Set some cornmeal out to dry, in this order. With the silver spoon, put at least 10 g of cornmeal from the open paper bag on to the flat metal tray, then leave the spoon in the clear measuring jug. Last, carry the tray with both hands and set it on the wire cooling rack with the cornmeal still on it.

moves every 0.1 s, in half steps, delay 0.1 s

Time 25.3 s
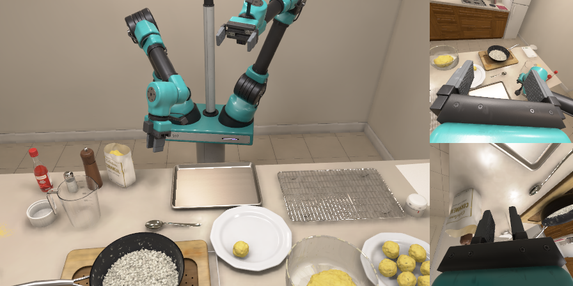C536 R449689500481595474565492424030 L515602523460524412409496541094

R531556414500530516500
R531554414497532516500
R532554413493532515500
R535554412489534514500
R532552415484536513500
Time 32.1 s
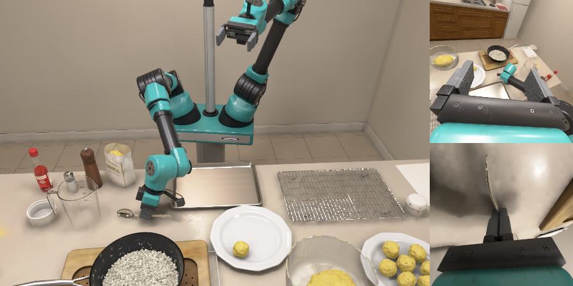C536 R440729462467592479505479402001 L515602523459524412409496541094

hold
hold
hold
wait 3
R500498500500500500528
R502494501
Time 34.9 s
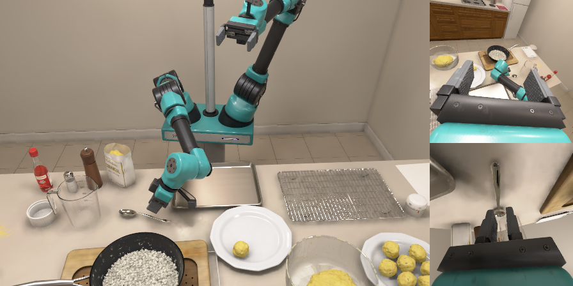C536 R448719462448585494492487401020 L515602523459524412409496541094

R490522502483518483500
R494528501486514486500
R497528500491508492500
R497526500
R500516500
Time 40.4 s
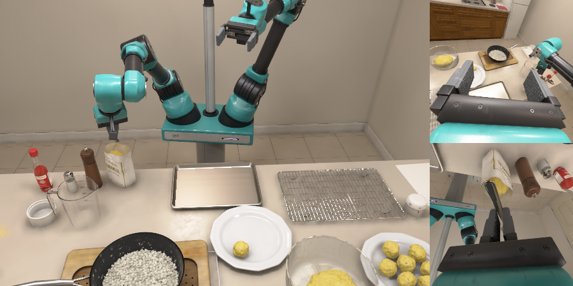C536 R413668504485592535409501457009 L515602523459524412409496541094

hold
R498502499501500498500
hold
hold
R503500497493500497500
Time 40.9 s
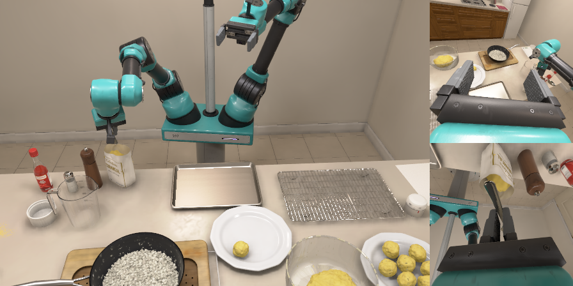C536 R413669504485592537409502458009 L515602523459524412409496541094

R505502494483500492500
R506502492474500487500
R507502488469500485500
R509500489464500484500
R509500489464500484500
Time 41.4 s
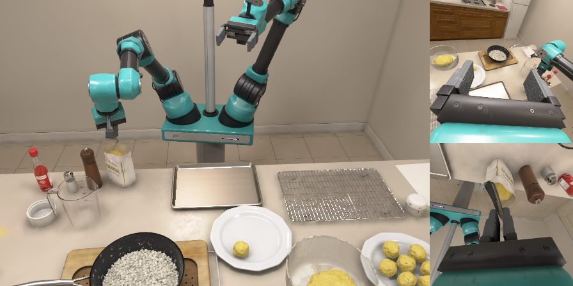C536 R414670502493598520409503458009 L515602523459524412409496541094

R507498488465500482500
R508500486465500482500
R510498488465500482500
R510498488465500482500
R509498489464500484500
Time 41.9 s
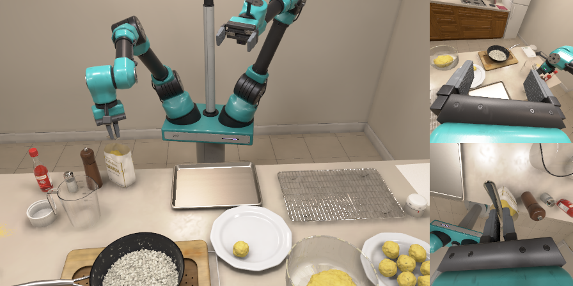C536 R417670499509599488410503457009 L515602523459524412409496541094

R506500492464500484500
R502510501465500482500
R496524512465500482500
R491532518467500484500
R491536521467498484500
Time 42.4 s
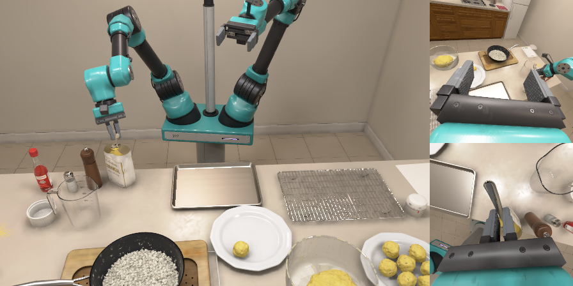C536 R418673498524587457410504457009 L515602523459524412409496541094

R491542521469498485500
R489548520473500486500
R491558518476500488500
R492562517479500491500
R492560517485500493500
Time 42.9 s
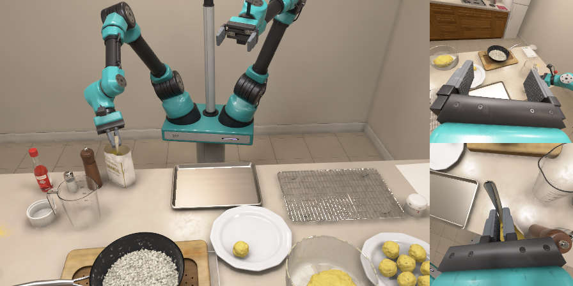C536 R415685503535567435411503455009 L515602523459524412409496541094

R492552514
R490538515506498502500
R488520518518498507500
R489506514525500510500
R495500506529500515500
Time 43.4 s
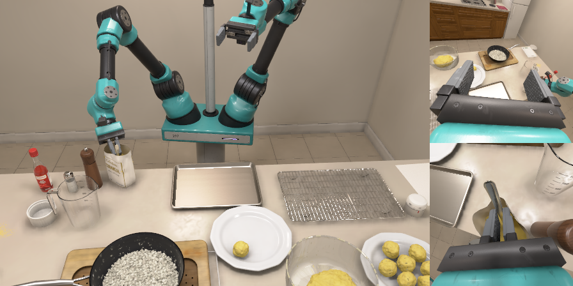C536 R413697508536566435411504455009 L515602523459524412409496541094

R503494493532500518500
R512488479533500516500
R514484473535502518500
R514482473535502518500
R514486476533500516500
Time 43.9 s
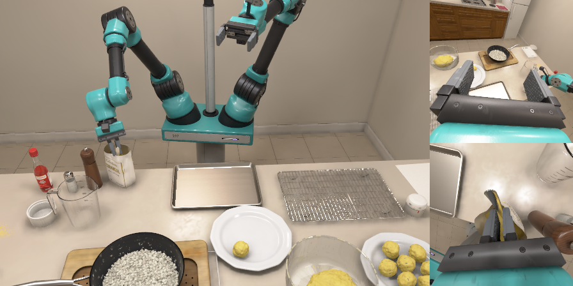C536 R414695505524588458410504456009 L515602523460524412409496541094

R513488477533500516500
R514490476535500518500
R514492476533500516500
R514494476533500516500
R513492477533500516500
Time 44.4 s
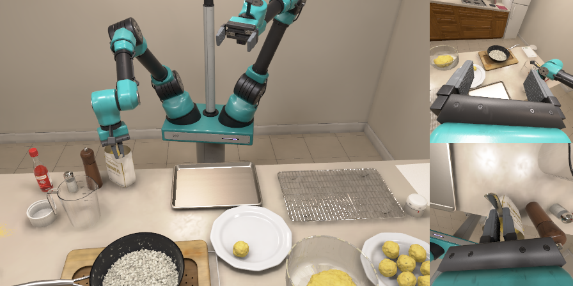C536 R417691499509599488410503457009 L515602523460524412409496541094

R517484473533500516500
R515472471533500516500
R514470476528500513500
R511474483521500509500
R505486491511500506500
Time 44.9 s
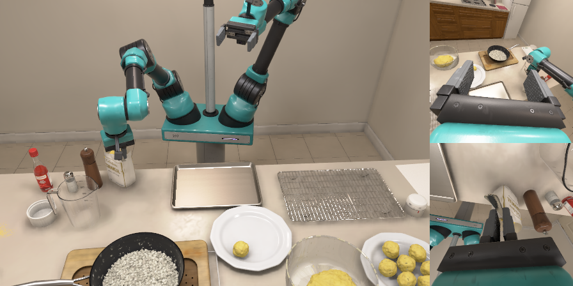C536 R421685492494598518409502458009 L515602523460524412409496541094

hold
hold
hold
hold
hold
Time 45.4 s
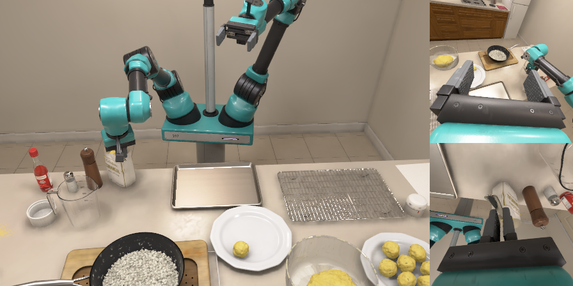C536 R422683491492597523409502458009 L515602523459524412409496541094

hold
R504498501504494501500
R509496502509488505500
R516494505512480507500
R518492509515474510500
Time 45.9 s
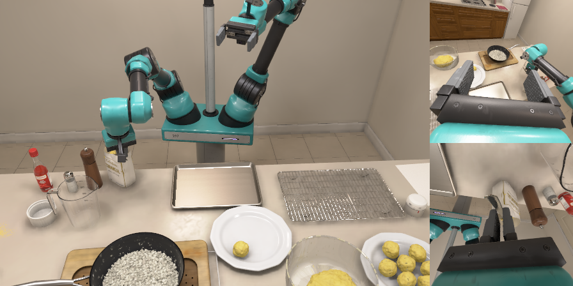C536 R423683491489596525411502454009 L515602523459524412409496541094

R520494511517472511500
R520498511517470514500
R520502514516470515500
R519504515516472515500
R517506514513472516500
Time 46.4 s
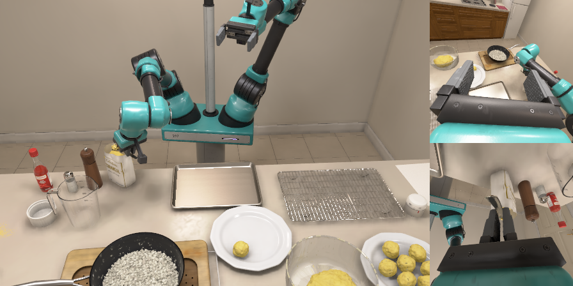C536 R428682494471590534426501433009 L515602523459524412409496541094

R519506515513472516500
R515506517515472517500
R513506518515474517500
R510504516510480513500
R504502511507486508500
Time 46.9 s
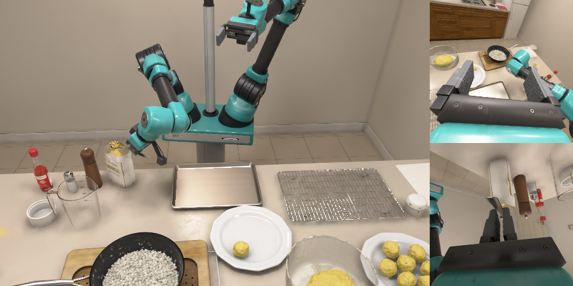C536 R432684498449579534446501416009 L515602523459524412409496541094

R503502505505492504500
hold
hold
hold
hold
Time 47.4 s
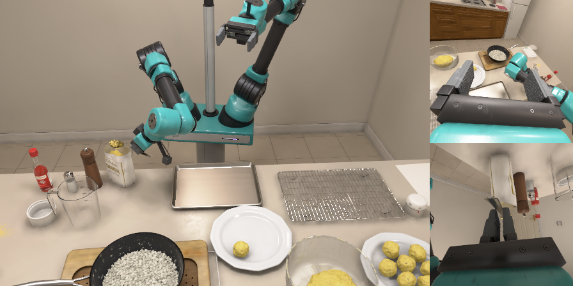C536 R433684500443576533452502412009 L515602523459524412409496541094

hold
R518502499501498506500
R540504501502494510500
R567506503507492513500
R582510504509492515500
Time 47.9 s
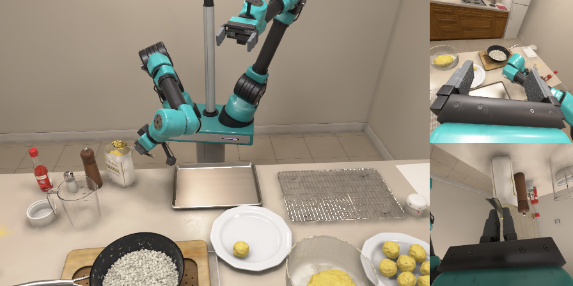C536 R439685500439572532454501411009 L515602523460524412409496541094

R591518502507490513500
R590524503504492508500
R591534502500494500500
R590540500498494496500
R592542500498494493500
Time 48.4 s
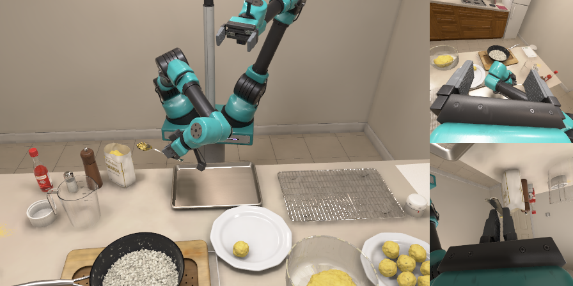C536 R461690501432566531460502408009 L515602523460524412409496541094

R590540500498494493500
R590540500498494493500
R591542502498494493500
R590540500498496493500
R588538499498496493500
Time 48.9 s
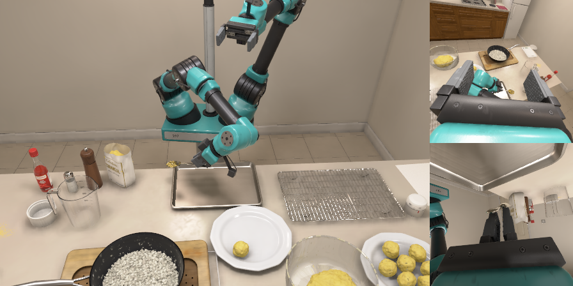C536 R488703501435571525466502406009 L515602523460524412409496541094

R578532502496494489500
R564522500494496485500
R541506500492498478500
R524494502491498472500
R510482503491500467500
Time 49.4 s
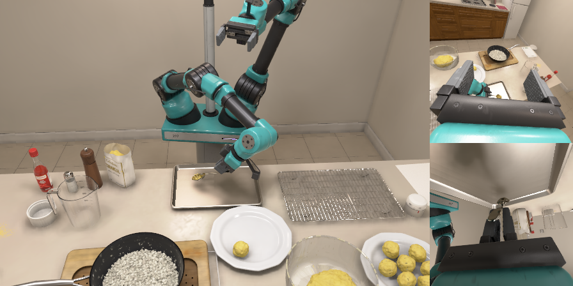C536 R505709501443579520469502405009 L515602523460524412409496541094

R502480501490500464500
R496478502489500463500
R496480502490500464500
R493480502489500466500
R489482504489500466500
